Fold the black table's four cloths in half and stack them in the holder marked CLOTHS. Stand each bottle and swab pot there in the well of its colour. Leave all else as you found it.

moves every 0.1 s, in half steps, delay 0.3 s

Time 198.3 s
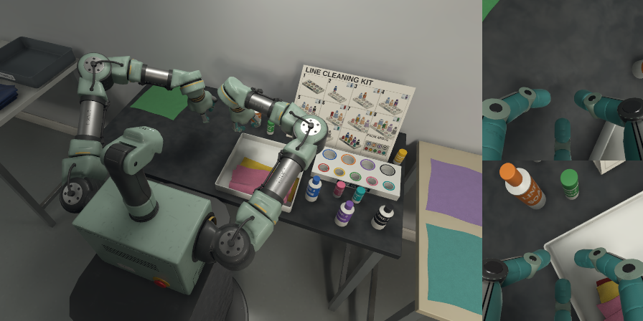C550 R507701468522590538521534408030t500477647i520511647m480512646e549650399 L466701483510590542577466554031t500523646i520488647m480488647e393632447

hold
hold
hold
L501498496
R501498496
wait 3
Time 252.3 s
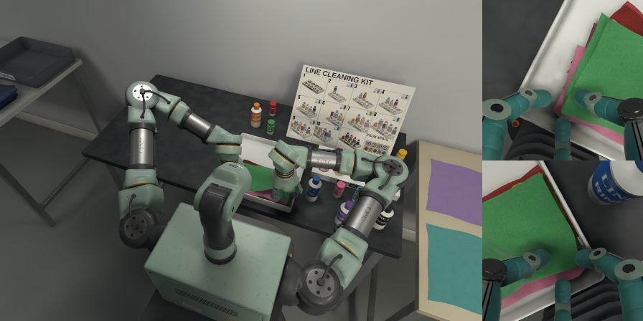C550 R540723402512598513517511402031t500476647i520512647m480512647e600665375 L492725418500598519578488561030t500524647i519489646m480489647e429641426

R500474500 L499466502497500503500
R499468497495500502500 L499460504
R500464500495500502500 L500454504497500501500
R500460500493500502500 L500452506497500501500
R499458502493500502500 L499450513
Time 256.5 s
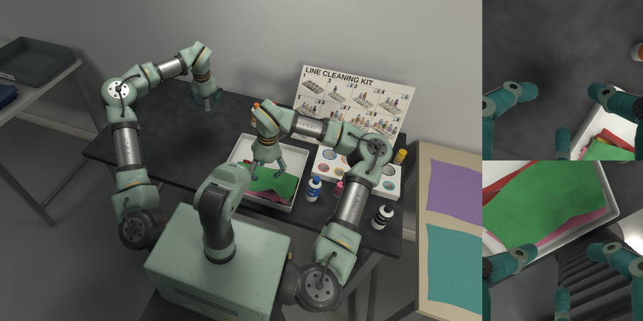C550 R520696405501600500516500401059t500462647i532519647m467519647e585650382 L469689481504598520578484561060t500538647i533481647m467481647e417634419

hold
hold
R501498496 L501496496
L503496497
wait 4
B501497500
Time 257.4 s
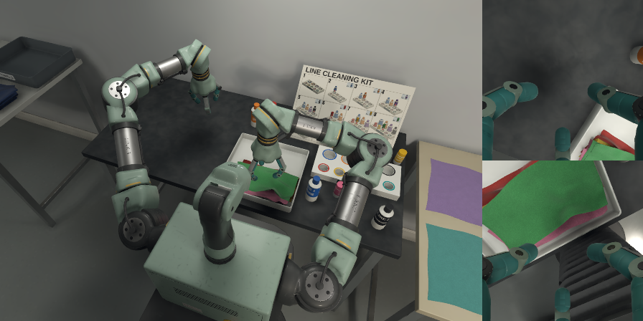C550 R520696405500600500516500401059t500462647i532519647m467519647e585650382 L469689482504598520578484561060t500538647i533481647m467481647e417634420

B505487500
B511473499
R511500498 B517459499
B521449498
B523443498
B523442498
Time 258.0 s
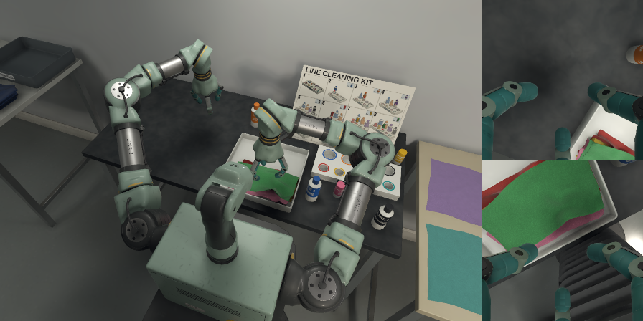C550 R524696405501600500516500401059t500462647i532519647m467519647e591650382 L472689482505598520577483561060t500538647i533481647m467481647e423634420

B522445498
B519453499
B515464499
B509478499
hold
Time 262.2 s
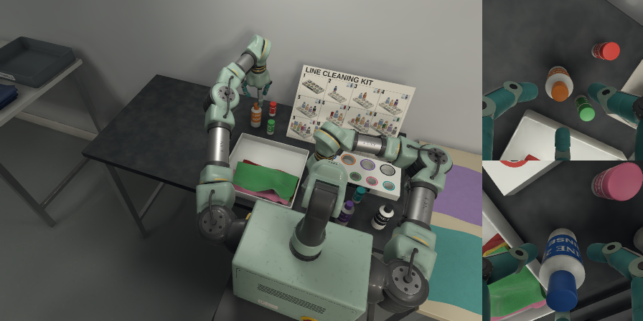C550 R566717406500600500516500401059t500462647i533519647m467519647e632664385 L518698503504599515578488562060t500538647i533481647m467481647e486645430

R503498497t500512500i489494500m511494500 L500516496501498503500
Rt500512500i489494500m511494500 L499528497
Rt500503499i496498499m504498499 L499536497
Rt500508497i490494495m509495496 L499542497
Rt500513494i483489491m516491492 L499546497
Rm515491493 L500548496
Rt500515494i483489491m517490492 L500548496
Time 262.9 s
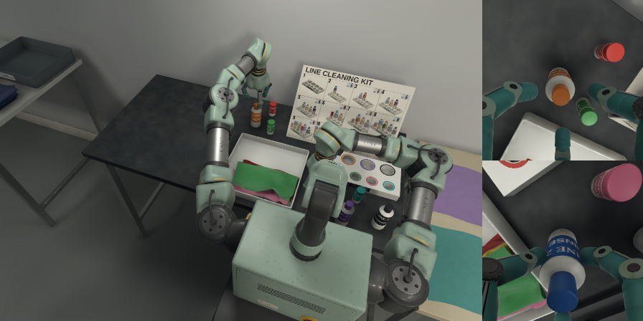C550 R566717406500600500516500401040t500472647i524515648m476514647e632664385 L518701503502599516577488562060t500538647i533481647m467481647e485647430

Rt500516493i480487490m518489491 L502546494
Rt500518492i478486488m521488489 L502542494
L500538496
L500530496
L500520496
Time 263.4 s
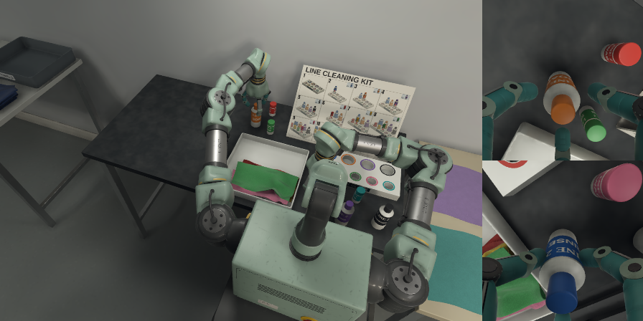C550 R566717406500600500516500401037t500473646i523514646m477513646e632664385 L518711504502599516577488562060t500538647i533481647m467481647e483651432

hold
hold
hold
hold
R503486499 L501496496t500491500i493504500m508504500
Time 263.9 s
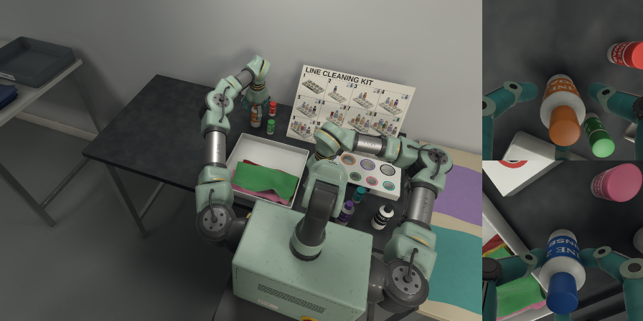C550 R566717406500600500516500401037t500473646i523514646m478513646e632664385 L518717504502599516577488562060t500538647i533481647m467481647e482655432

R503474499 L503496497499502497500t500487500i489506500m511506500
R502460501 Lt500487500m511506500
R503454503501500498500i479485488m520488489 L501496496t500497499i497501499m503502499
R505450508 L501496496500500500500t500492497i490506496m510506496
R509452516 Lt500487494i482511492m517510492
R516454525 Lt500485494i481511491m518511491
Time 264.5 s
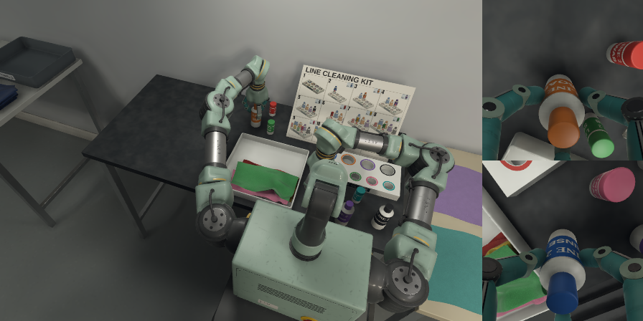C550 R566714406500600500515500401037t500473646i523514646m478513646e632663385 L518717504503599515578488562041t500527647i526485647m476485647e482655432

R521460534 Lt500484493i480512490m520511490
R528466545 Lt500488495i484510493m516509493
R532472551 Lt500486494i482512491m518510491
R536478557 Lt500484494i479513490m520511490
R537482559 Lt500482492i477514488m523512488
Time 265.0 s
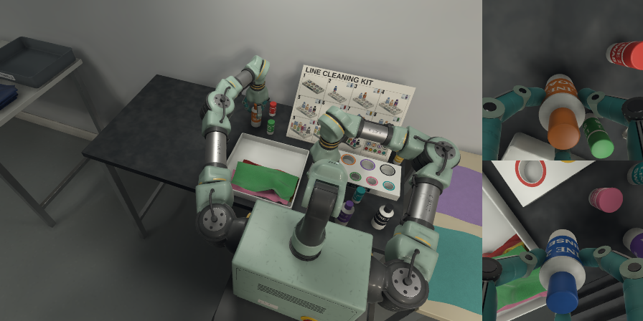C550 R568706411501600500516500401037t500473646i523514646m478513645e632655384 L519717504503599515578488562038t500526646i524486646m477487646e482655432

R538488562
R538492564 Li477515488
R538496564
R538498564e482506513
R538498562
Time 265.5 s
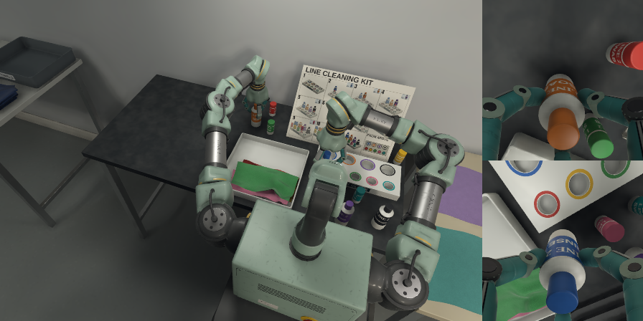C550 R575702423501600500516500401037t500473646i523514646m478513645e632652382 L519717504503599515578488562038t500526646i524486646m477487646e482655432

R538498562
R537498559i479485488m519488490
R536498557
R533500553
R530504550
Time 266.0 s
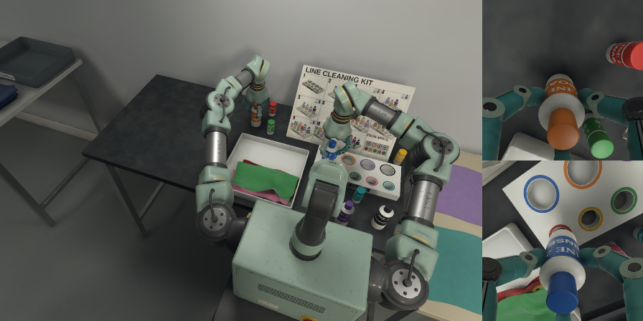C550 R582703436501600500516500401037t500473646i524513646m478513645e630651384 L519717504503599515578488562038t500526646i524486646m477486646e482655432

R525508546
R523512541
R517516534
R515516529
R510512519
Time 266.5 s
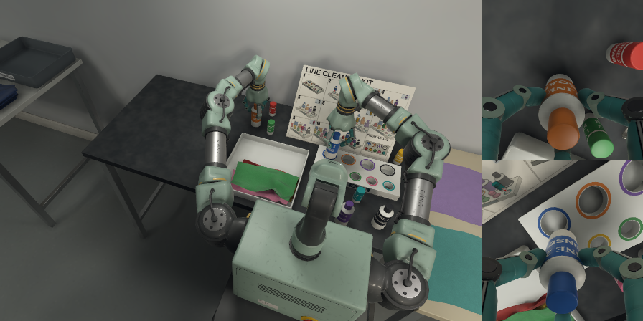C550 R588704447501600500516500401037t500473646i524513646m478513645e625652386 L518717504503599515578488562038t500526646i524486646m477486646e482655432

hold
hold
R501496496m518487490
hold
hold
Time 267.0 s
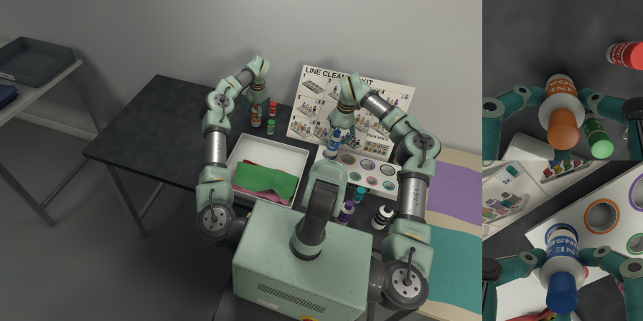C550 R590707452501600500516500401037t500473646i524513646m478513645e621654388 L519717504503599515578488562038t500526646i524486646m477486646e482655432

hold
hold
L500494494
hold
hold
Li478516487
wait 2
R500498496
R500502496
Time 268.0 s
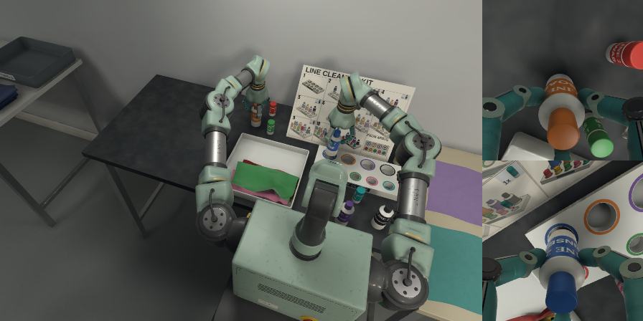C550 R590707452501600500516500401037t500473646i523513646m478513645e621654388 L518717504503599515578488562038t500526646i524486646m477486646e482655432

R500506496
R500508496
R500508496t500519492i480484488m518488491
R500506496
hold
hold
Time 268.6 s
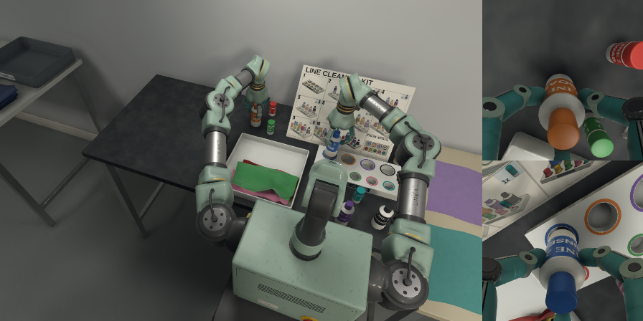C550 R590708452501600500516500401037t500473646i523513646m478513645e621654388 L518717504503599515578488562038t500526646i524486646m478486646e482655432

hold
hold
R501500496
R501504496
R501506496
R500508496
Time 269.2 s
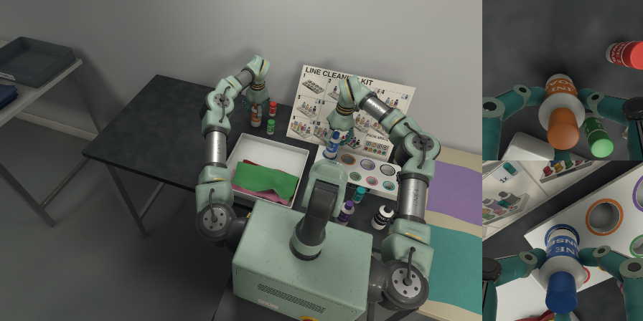C550 R590709452501600500516500401037t500473646i524513646m478513645e622655388 L518717504503599515578488562038t500526646i524486646m478486646e482655432

R500506496
R500506496
hold
hold
hold
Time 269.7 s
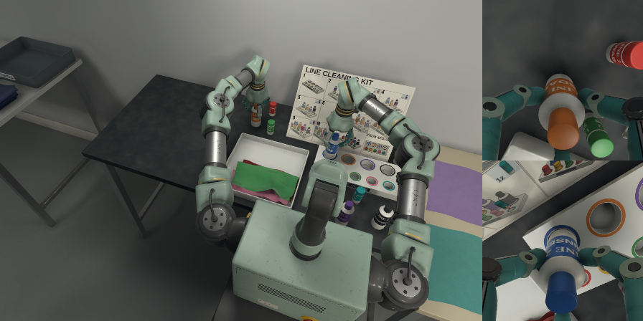C550 R590711452501600500515500401037t500473646i524513646m478513645e622656389 L518717504503599515578488562038t500526646i524486646m478486646e482655432

hold
R501500496
R501504496
R501510496
R501514496
R501516496
R500516496
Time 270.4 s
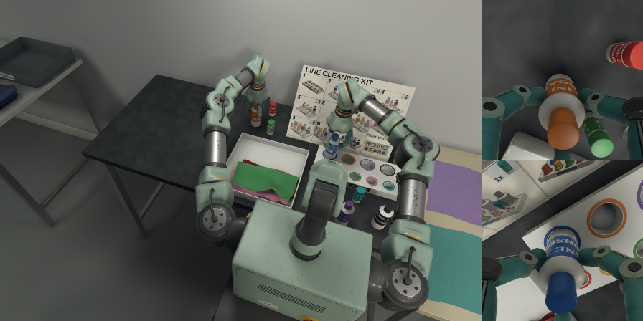C550 R590712452501600500516500401037t500473646i524513646m478513645e622657389 L518717504503599515578488562038t500526646i524486646m478486646e482655432

R500514496
R500510496
hold
R501500496i479484488m517487492
hold
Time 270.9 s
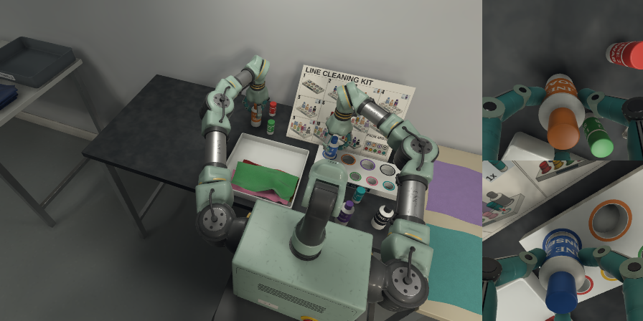C550 R590715452501600500516500401037t500473646i524513646m478513645e622659389 L518717504503599515578488562038t500526646i524486646m478486646e482655432

L500496496
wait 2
R501500496t500510496i489492495m509493496
Rt500499500i499500500m501500500
Rt500498500i501501500m499501500
Rt500498500i502501500m498501500
Rt500497500i503501500m497502500
Rt500492500i507504500m492504500
Ri507504500m491505500
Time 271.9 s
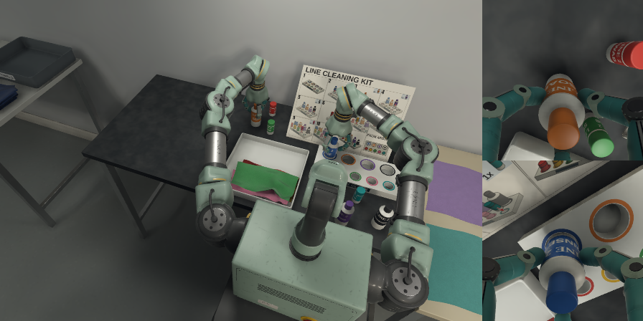C550 R590716452501600500516500401041t500470646i525514646m476514646e623660389 L518717504503599515578488562038t500526646i525486646m478486646e482655432

Rm493504500
hold
Rm499501501
R501492498
R501482498
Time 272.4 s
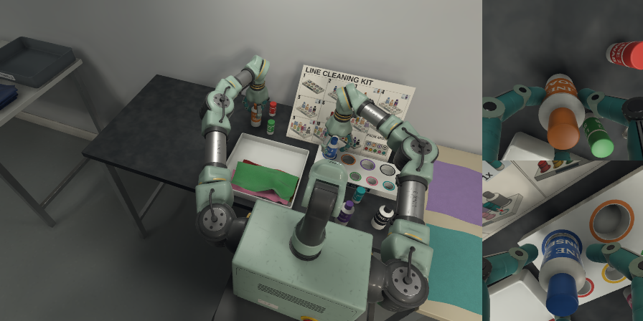C550 R590716452501600500516500401058t500462646i532518646m467519646e623660389 L518717504503599515578488562038t500526646i525486646m478486646e482655432

R501470496
R500462496
R500456496 L500488494
R500452496 L499476491
R502448494 L499466485497500501500
R503446493 L499460476497502501500
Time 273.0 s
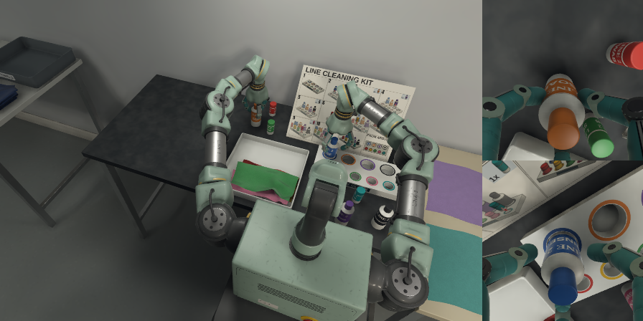C550 R590713452501600500516500401060t500462646i533518646m467519647e622658389 L518717504503599515578488562038t500526646i525486646m478486646e482655432

R501450485 L500460466497504501500
R500454477 L501462458500508500500
R501460464 L500466449500510500500
R503464452 L501468441500512500500
R503470441 L503468435500514500500t501483493i476515487m522513488
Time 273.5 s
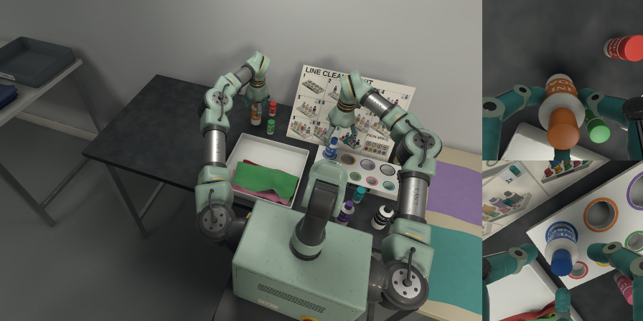C550 R590704451501600500516500401060t500462646i533518646m467519647e621651388 L518712502503599514578489561038t500526646i525486646m478486646e481651431

R503472435 L505468431500514500500
R503476430 L510472429500516500500
R502478428499502502500e547498473 L518476430498516499500
R501486425e543504478 L531482430498518499500
R501490425 L543486433498518499500
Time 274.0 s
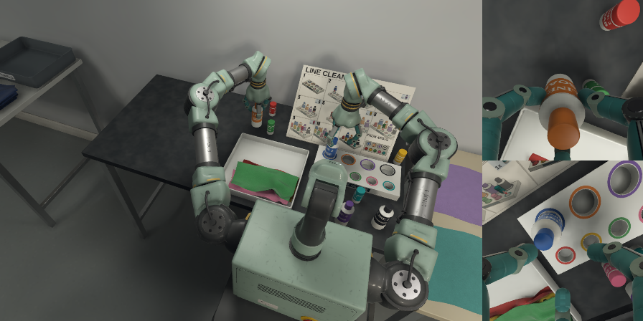C550 R590698444501600501516500401060t500462646i533518646m467519647e627647383 L518707492504599514582489556038t500526646i524486646m477487646e470645428

R500496423 L553490435499520502500
R498496422 L559492435499520502500
R498498420 L564492434500520500500
R498498420 L564492433500520500500
R497498419 L565492431500522500500
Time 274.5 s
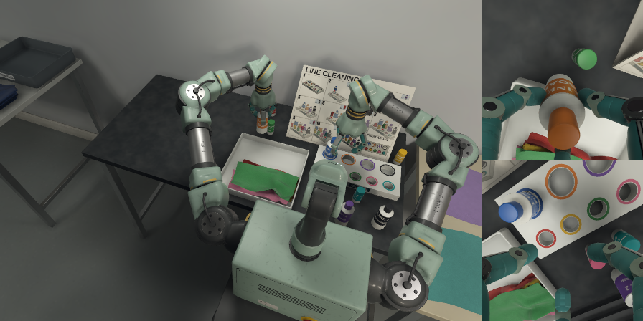C550 R590695430500600501515501401060t500462646i533518646m467519647e637647378 L524704478506599513589489545038t500526646i524486646m477487646e466641426

R497498419 L565492431500522500500
R497498419 L567494431500522500500
R498498420 L569494432498522499500
R498498420 L574496436498522499500
R498498422 L576496441498522499500
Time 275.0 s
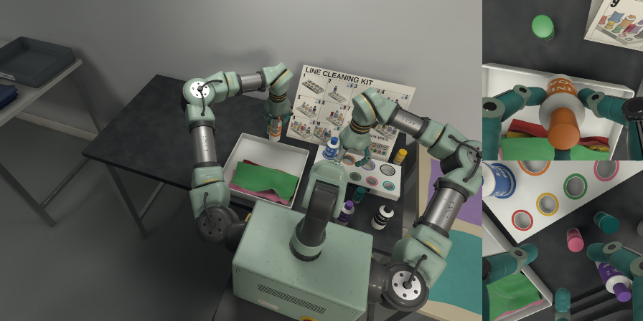C550 R589695415500600501515501401060t500462646i533518646m467519647e644647372 L537703466507599512594489532038t500526646i524486646m477487646e470638426

R498498422498500499500 L581496445501522498500
R495496423 L582496448501522498500
R496498426 L582496448501522498500
R496500428e517516489 L580496447500524500500
R497508435 L579496449500524500500
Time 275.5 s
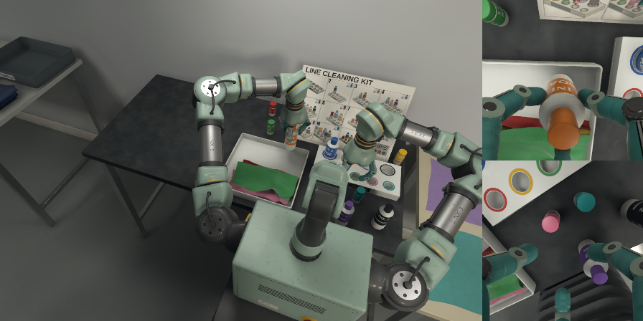C550 R589695400500600501515501401060t500462646i533518646m467519647e650648368 L551702454509599510598489518038t500526646i524486646m477487646e479637426

R497518441 L579498449500522500500
R497530452 L579498451500522500500
R497540463 L578498453500522500500
R497548473 L577496457501520498500t501483493m521512489
R496552481 L577496461501518498500
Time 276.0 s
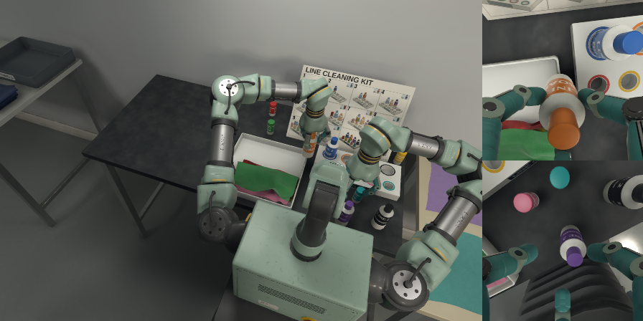C550 R589696386500600500515500401060t500462646i533518646m467519647e653651365 L567702445511599509599489502038t500526646i524486646m477487646e492637426

R496552488 L577498465501516498500
R498550495 L575500471500514500500
R497548497 L575500477500514500500
R498544499 L570500484500514500500
R499540497 L567500493501512498500
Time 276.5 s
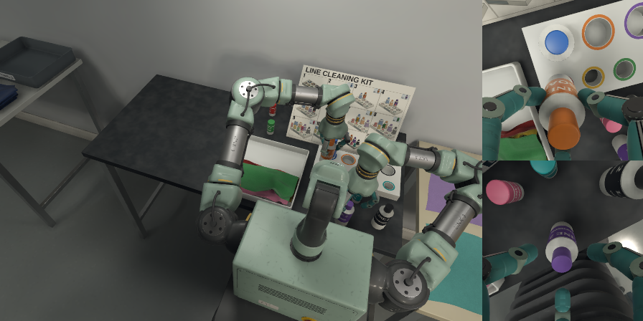C550 R588705381500600500515500401060t500462646i533518646m467519647e655658366 L583702437512599508599489489038t500526646i524486646m477487646e506637424

R499536497 L559500508
R497530497 L552500520
L544502532
L537504538
L533506538
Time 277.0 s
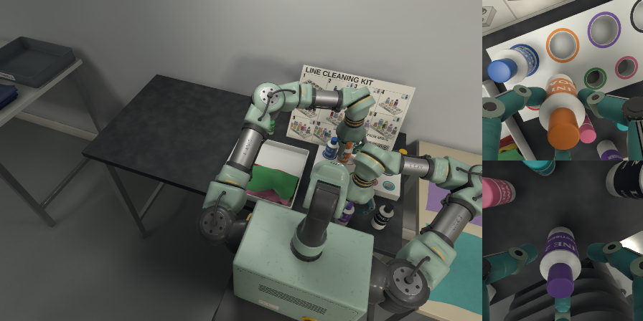C550 R589714381500600500515500401060t500462646i533518646m467519647e655664366 L597703434512599506598489481038t500526646i524486646m477487646e520639421

L527510536
L521514534
L513512527
hold
L500502506t501483493i476516486
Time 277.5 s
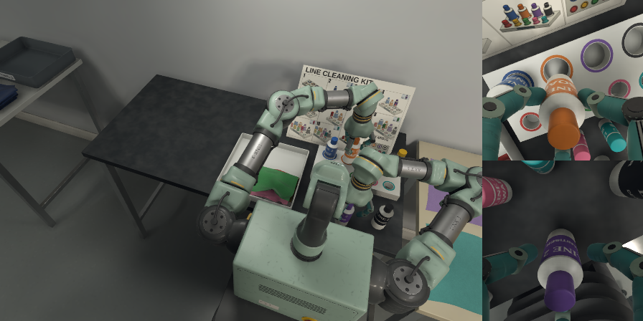C550 R588717381500600500515500401060t500462646i533518646m467519647e655666367 L605705441513599506597489481038t500526646i524486646m477487646e529644418

L497498501
hold
hold
hold
hold
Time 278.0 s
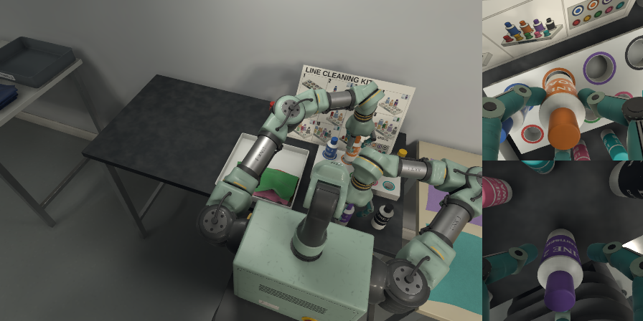C550 R588717381500600500515500401060t500462646i533518646m467519647e655666367 L607707445513599506597489480038t500526646i524486646m477487646e533647417

hold
R496498500 L494496500
R495498502
L493498502
hold
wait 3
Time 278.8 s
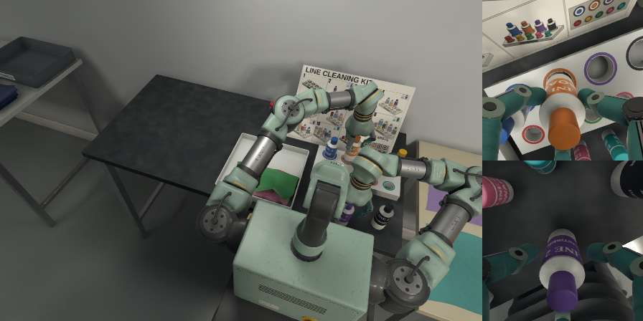C550 R588717381500600500515500401060t500462646i533518646m467519647e655666367 L607707445513599507597489480038t500526646i524486646m477487646e533647417

R499498497t500506501i495497501m506496500
Rt500511501i490495501m511494500 L497498497
Rt500511500i490495500m511494499 L497502497
Rt500505500i495498500m504498500 L497504497
Rt500506498i493496497m507496497 L497504497
Rt500512495i485491493m515491493 L497504497
Rt500519491i477486487m524486487 L497504497
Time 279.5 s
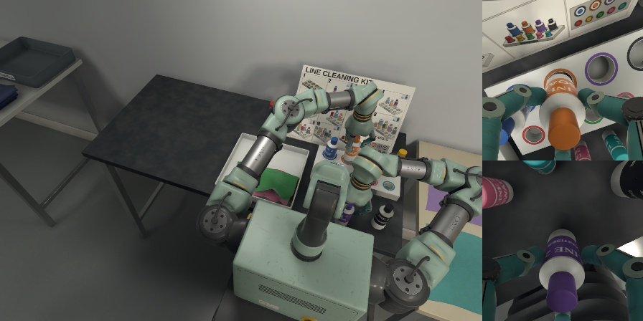C550 R588717381500600500515500401042t500471647i526515647m475515647e655666367 L607707445513599507597489480038t500526646i524486646m477487646e533647417

Rt500517493i479488490m521487490 L497504497
Rt500518492i478487488m522486488
hold
hold
hold
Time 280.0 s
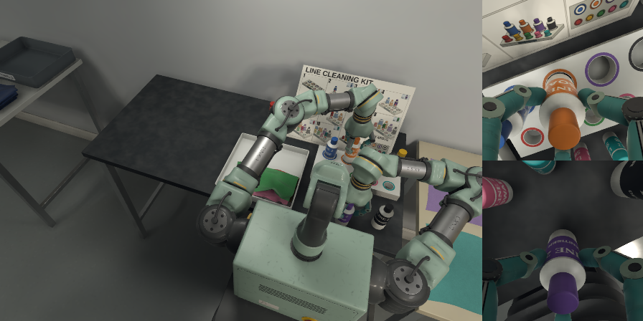C550 R588717381500600500515500401037t500473646i523514646m477514646e655666367 L607709445513599507597489480038t500526646i524486646m477487646e532648417

L497498497
L497502497
L497504497
L497506497498500499500
L496506499t501482493i476517486m521511490
L496506499
hold
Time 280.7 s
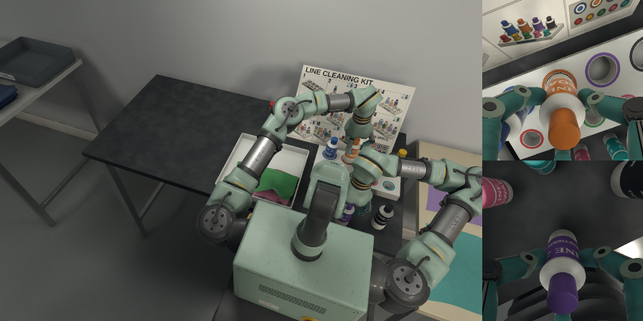C550 R588717381500600500515500401037t500473646i523514646m477513646e655666367 L607710445513599507597489480038t500526646i524486646m477487646e532648418

hold
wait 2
L497500497
L497504497
L497508497
L496512499
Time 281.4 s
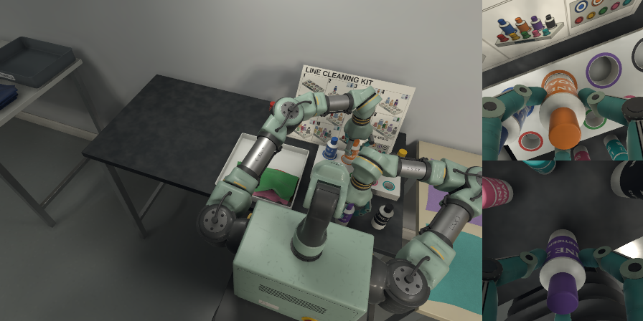C550 R588717381500600500515500401037t500473646i523514646m477513646e655666367 L607711445513599506597488481038t500527646i524487646m477487646e532649418

L496514499
L496514499
Ri479486489 L496512499
L496510499
hold
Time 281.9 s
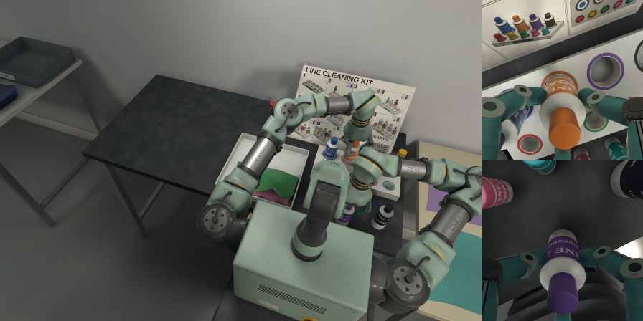C550 R588717381500600500515500401037t500473646i523514646m477513646e655666367 L607714445513599506597488481038t500527646i524487646m477487646e532650418

L495502496
hold
hold
Lt501482492i477515487m520511490
hold
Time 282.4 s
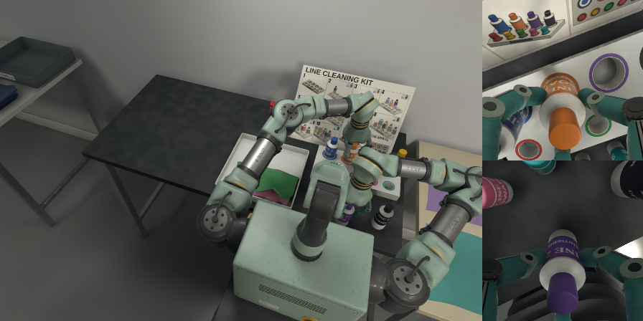C550 R588717381500600500515500401037t500473646i523513646m477513646e655666367 L607716445513599506597488481038t500527646i524487646m477487646e532652419

Lt501486495i482512491m515508493
Lt500495499i493504498m505503498
Lt500501500i501500500m499500500
Lt500502500i502499500m498499500
Lt500503500i502499500m497498500
Lt500504500i503498500m497498500
Lt500507500i506496500m494497500
Li504497500
hold
Lt500501500
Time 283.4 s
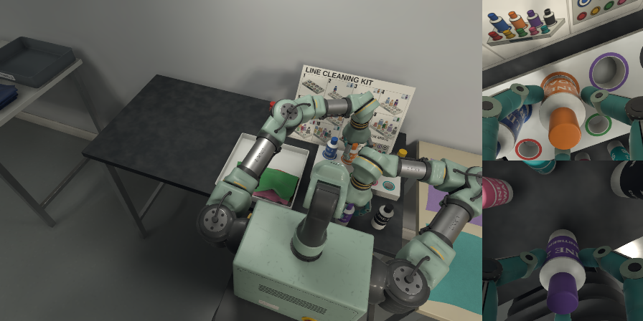C550 R588717381500600500515500401037t500473646i523513646m477513646e655666367 L607716445513599506597488481046t500531647i528485646m474485646e532652419

L498496499
L498484499
L496470499
L496454499
L495446496
L494440498
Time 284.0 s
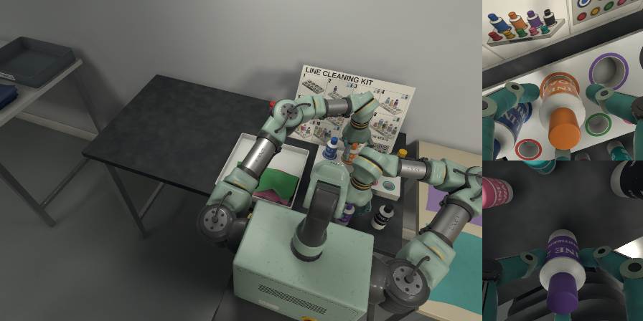C550 R588717381500600500515500401037t500473646i523513646m477513646e655666367 L607716445513599506597488481056t500536647i531482646m469483646e532652419

L491440496
L481442499501498498500
L470448499501494498500
L452458501503488497500
L437464502503484497500
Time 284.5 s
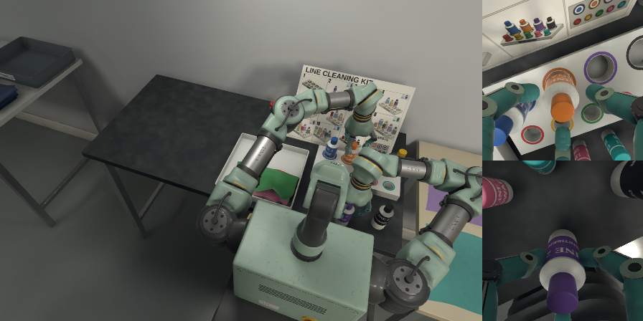C550 R588717381500600500515500401037t500473646i523513646m477513646e655666367 L607706445513599506597488481056t500536647i531482646m469483646e532646417

L424470503503480497500
L418472503504478495500
R498486499 L413476503502478494500
R498474499 L411476504504478495500
R501462503 L408480510504476495500
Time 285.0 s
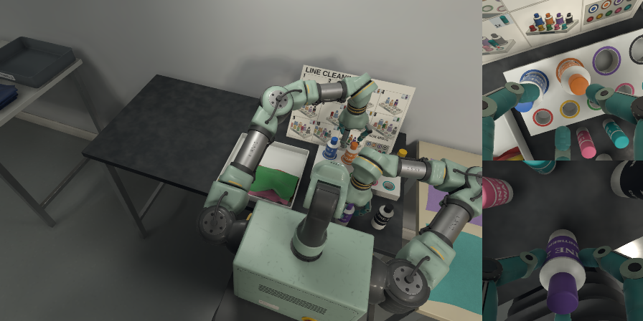C550 R588717381500600500515500401037t500473646i523513646m477513646e655666367 L599698446514599509598487488056t500536647i531482646m469483646e522639420

R503458503 L410482517504476495500
R507452509 L410488528504474495500
R510450512 L413494537504474495500
R517450517 L412498546504474495500
R522450521 L412500550506474496500
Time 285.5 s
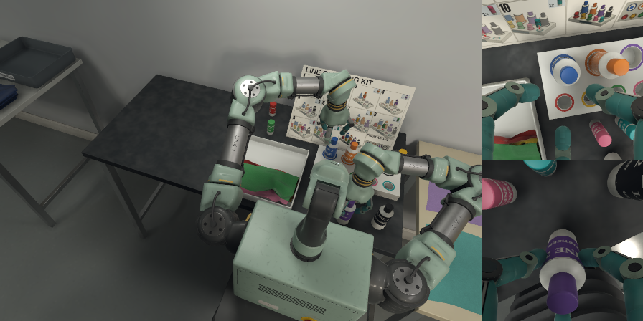C550 R589713382500600500515500401037t500473646i523513646m477513646e655663366 L582694448516598514599483503056t500536647i531482646m469483646e503634423

R527448525 L412500550506472496500
R528448528 L412500550506472496500
R532452534 L412502550506472496500e434504500
R533458536 L413502553507472494500
R539468545 L415502553507472494500
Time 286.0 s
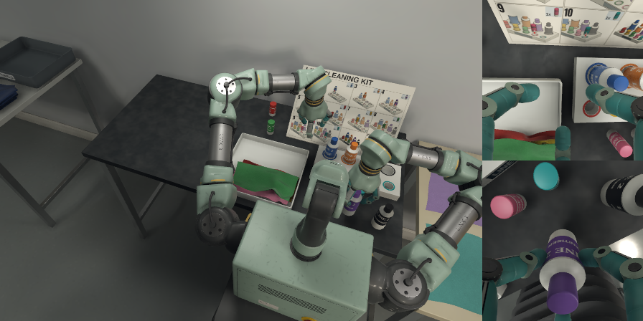C550 R592704385500600500515500401037t500473646i523513646m477513646e657656363 L565694456517597520596480519056t500536647i531482646m469483646e487634425

R541480550 L419502555507474494500
R543488555 L428506560506476496500
R544494558 L440510567506478496500
R545496560 L454516575506480496500
R547496561 L465518581508482497500
